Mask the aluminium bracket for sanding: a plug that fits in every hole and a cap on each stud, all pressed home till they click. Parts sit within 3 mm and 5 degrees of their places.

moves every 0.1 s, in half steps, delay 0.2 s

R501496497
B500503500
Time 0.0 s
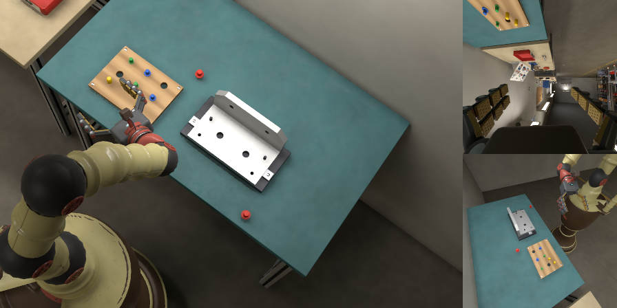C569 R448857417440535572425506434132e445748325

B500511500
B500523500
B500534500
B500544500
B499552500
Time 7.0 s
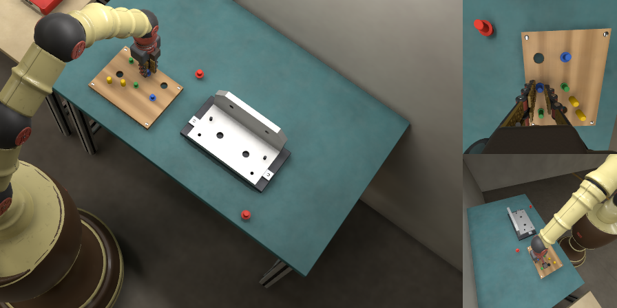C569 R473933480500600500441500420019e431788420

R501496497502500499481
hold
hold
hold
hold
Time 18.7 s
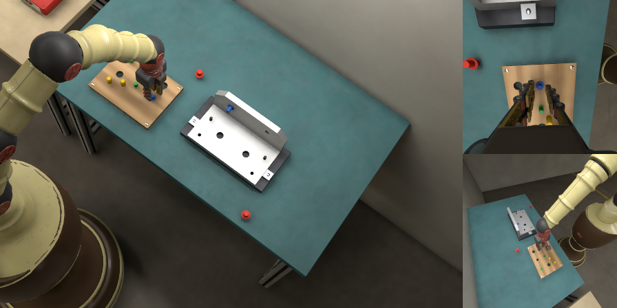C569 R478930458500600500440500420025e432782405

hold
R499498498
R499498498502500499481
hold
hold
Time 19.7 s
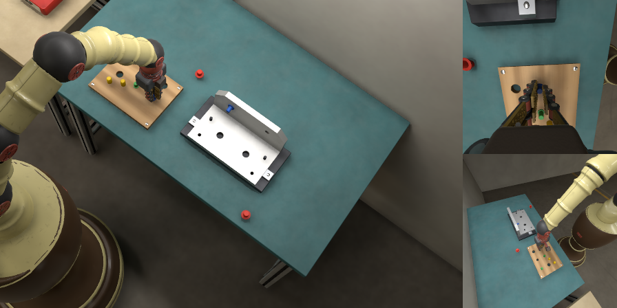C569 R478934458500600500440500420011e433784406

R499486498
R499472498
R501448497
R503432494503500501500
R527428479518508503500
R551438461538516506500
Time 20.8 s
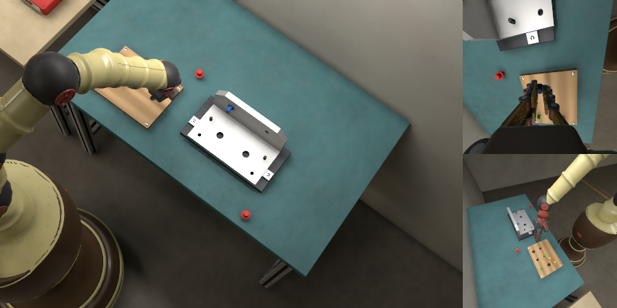C569 R490916449499595531429521433011e433772386

R590490436551538496500
R592492435549538492500
R592496435549538488500
R592498435547536485500
R592502435546536483500
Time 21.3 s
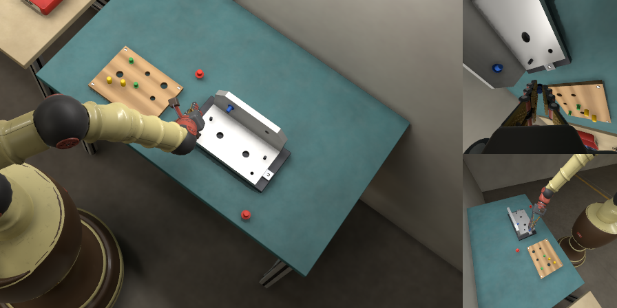C569 R513913434516573567415544472011e438782367

R592502435544532479500
R592506435542530476500
R589508434540524470500
R587510435538520466500
R579512440534516467500
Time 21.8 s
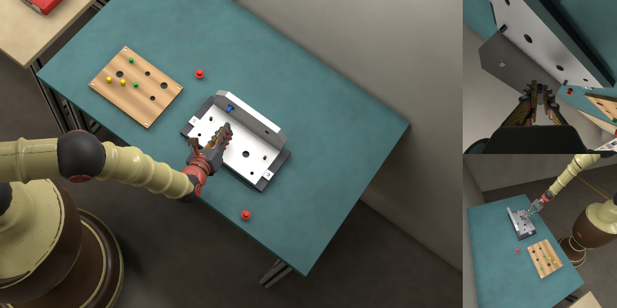C569 R537914418545539580421559516011e446801355

R566510450528510468500
R543508466520506475500
R523504480512504484500
R507500492505502493500
hold
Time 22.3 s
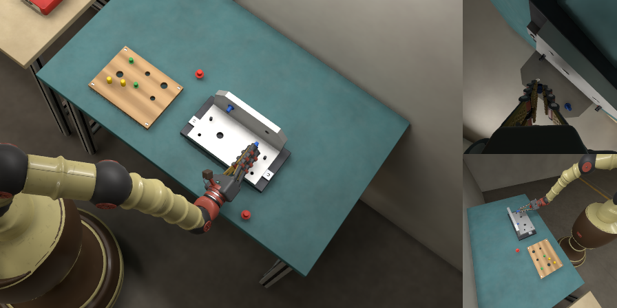C569 R556917404559504581440570540010e458826348

hold
Re492518502
Re492518502
hold
R497496499
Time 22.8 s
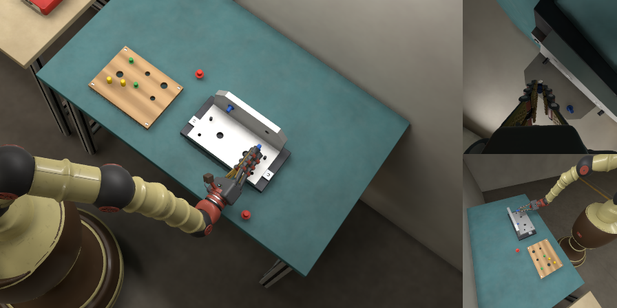C569 R558917403560500580443571542010e459829348

hold
hold
R496496500
R497494502
R497494502
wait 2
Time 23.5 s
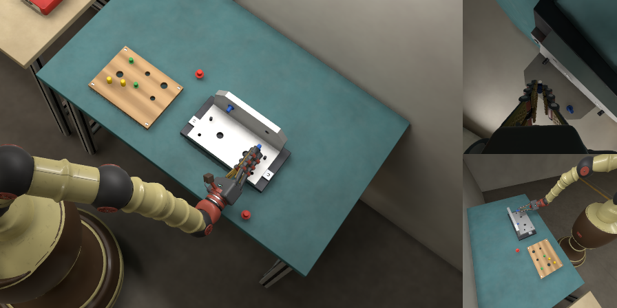C569 R558917403560500580443571542010e458829348

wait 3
R500494512
R506492527
R516490539
R523492544
R525494539
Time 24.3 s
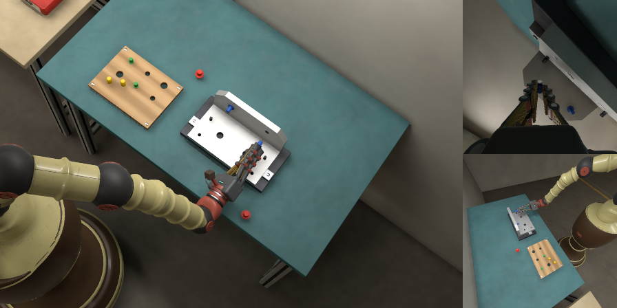C569 R559916406560500580443571542010e458829349

R520496530
R515494521502502499500
R511494519
R507496517
R507496512
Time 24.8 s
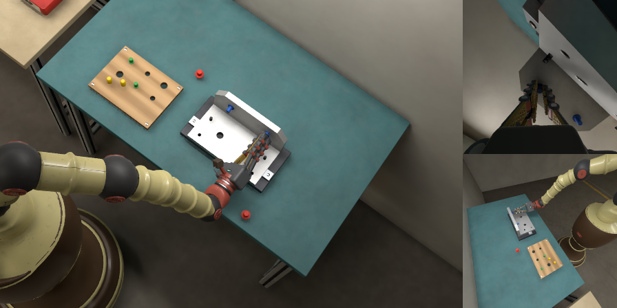C569 R565916415560500580443570543010e461831354

R505494509
hold
hold
R501496502
R496496498499500498514
R496496498499500498509
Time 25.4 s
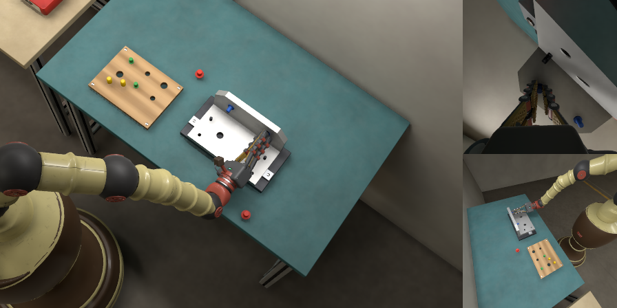C569 R565916416560499580443570543010e462832355

hold
hold
hold
R496494498500500500500
hold
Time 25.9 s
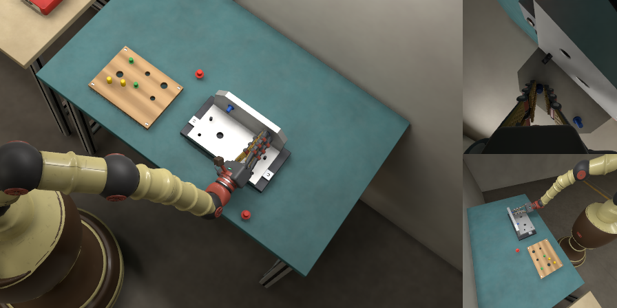C569 R565916416560500580444571543019e461832355

hold
hold
R489496488500500500515
R479496475
R464496458e485496479
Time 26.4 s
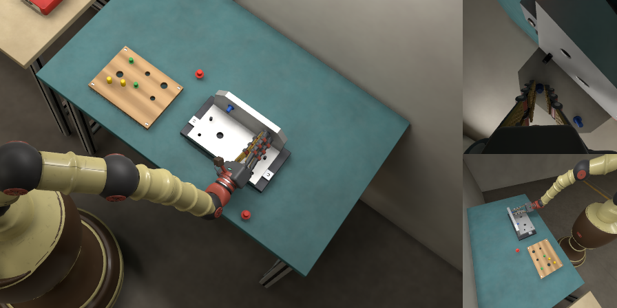C569 R565916416560500580444571543020e461832355

R454496453498500501500
R442496464488498507500
R433496488477494511500
R422496508466490513500
R413500518460486514500
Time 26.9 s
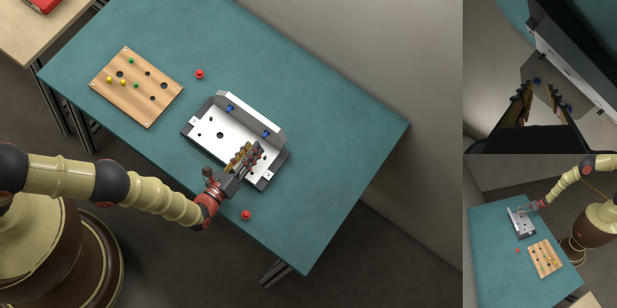C569 R555916406560506580441571539034e456827350

R416500526456480512500
R419500531452472509500
R425500541453466507500
R433498548453464502500
R436500558453460499500
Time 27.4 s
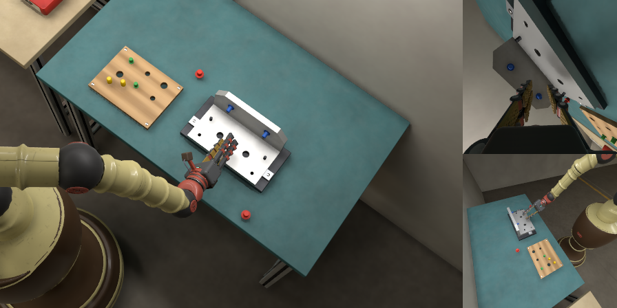C569 R534917412545540580432573502034e444806352

R443496565452456498500
R450496573451452496500
R458496582452450493500
R464498590453448490500
R469496599453446490500
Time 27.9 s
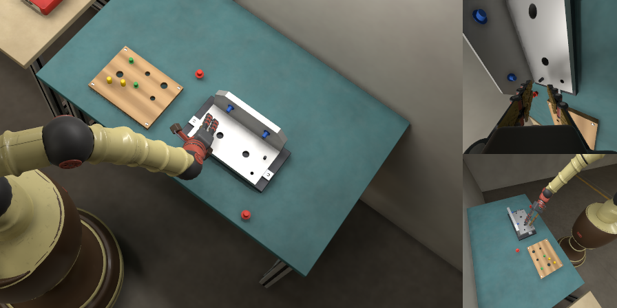C569 R520918428520570568442565450034e440792362

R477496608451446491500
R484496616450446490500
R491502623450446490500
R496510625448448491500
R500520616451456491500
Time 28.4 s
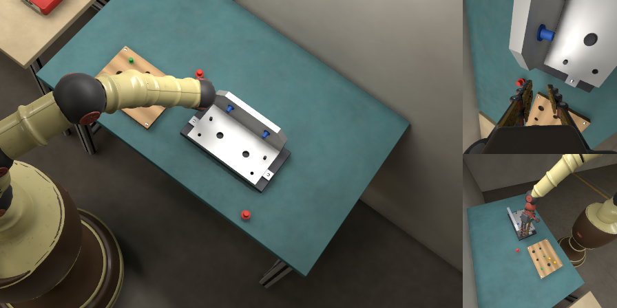C569 R515918455501593538480537409034e445786384

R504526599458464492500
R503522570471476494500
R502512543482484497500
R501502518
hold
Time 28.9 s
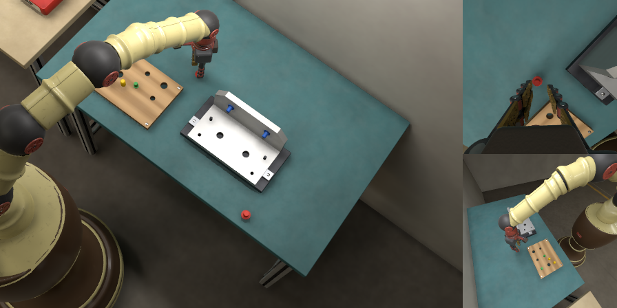C569 R515924480499600502512502401035e449803413

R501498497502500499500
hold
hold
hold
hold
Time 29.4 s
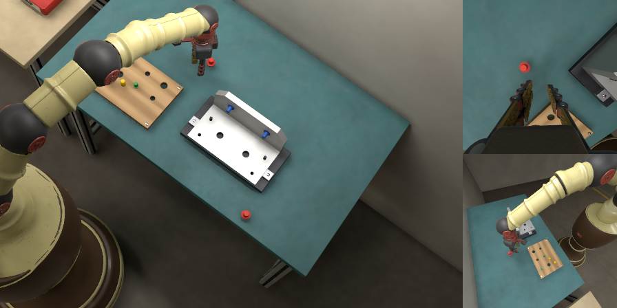C569 R515925482500600500515500401034e449806416

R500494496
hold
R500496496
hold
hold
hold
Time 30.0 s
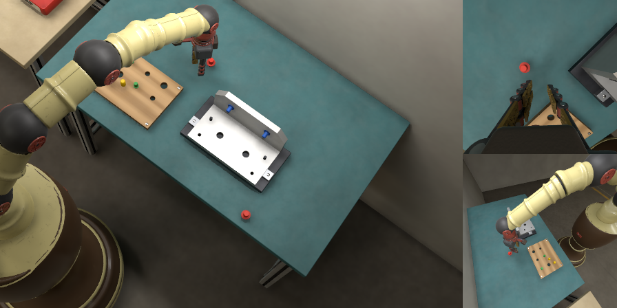C569 R516925482500600500515500401034e449806415

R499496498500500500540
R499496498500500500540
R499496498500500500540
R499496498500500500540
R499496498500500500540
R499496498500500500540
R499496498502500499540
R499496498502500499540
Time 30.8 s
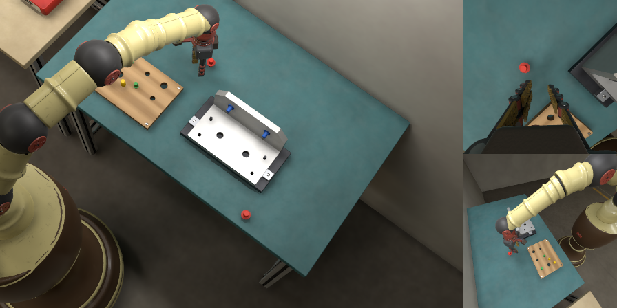C569 R516925482500600500515500401041e450806416

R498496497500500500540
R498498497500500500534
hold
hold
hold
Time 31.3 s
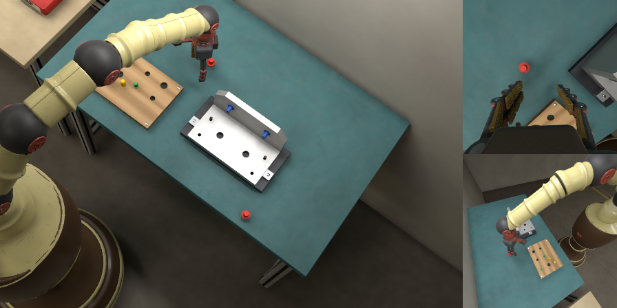C569 R516925482500600500515500401084e449806415

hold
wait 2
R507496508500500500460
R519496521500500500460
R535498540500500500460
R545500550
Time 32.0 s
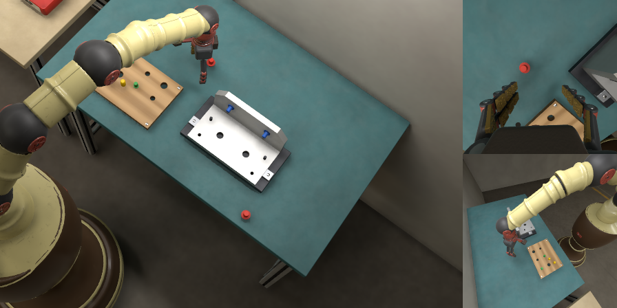C569 R516925482500600500515500401100e450807416

R539498544500500500460
R527496531502500499460
R512494514502500499460
R501494502502500499463
hold
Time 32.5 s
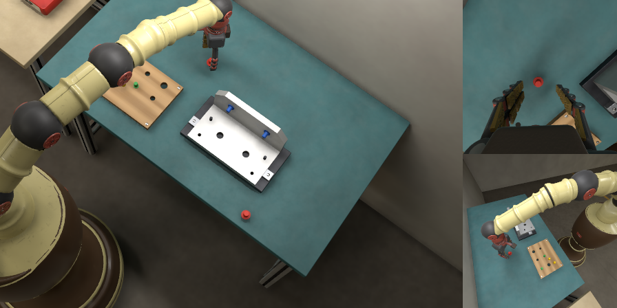C569 R525925493499600500515500401071e455820422

R498498497
hold
hold
hold
hold
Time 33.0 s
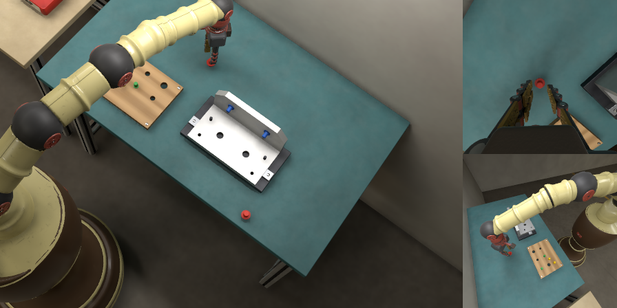C569 R526925493500600500515500401034e455821422

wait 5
R498500497500500500495
R496504498
R496516498
R496526498500500500506
R498532497
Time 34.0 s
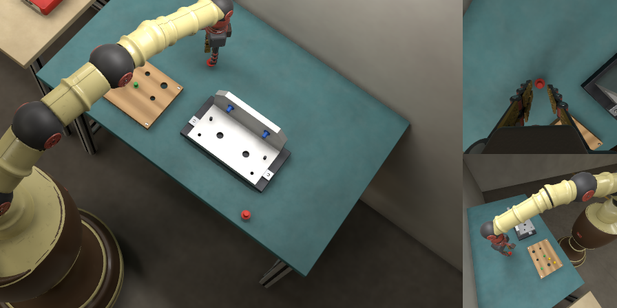C569 R526926493499600500515500401034e456822422

R499528498502500499494
R498520497
R498512497
R498502497500500500504
hold
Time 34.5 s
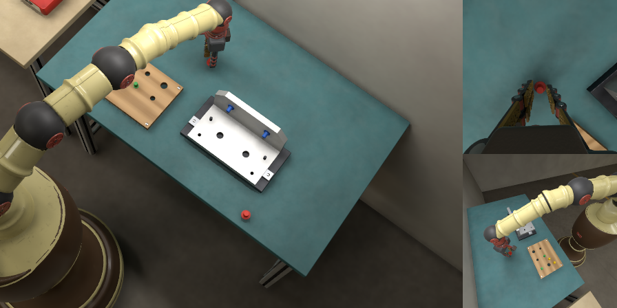C569 R526933493500600500515500401030e456826423

hold
R499496498500500500477
hold
hold
hold
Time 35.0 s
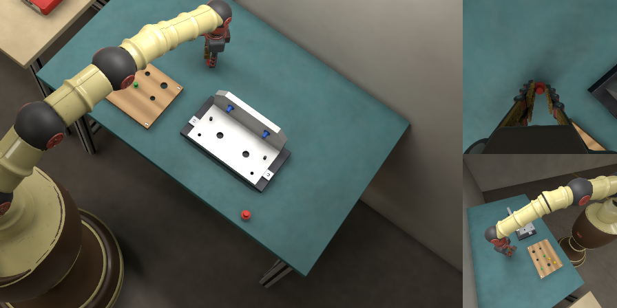C569 R526934493499600500515500401024e456827423

hold
hold
hold
hold
hold
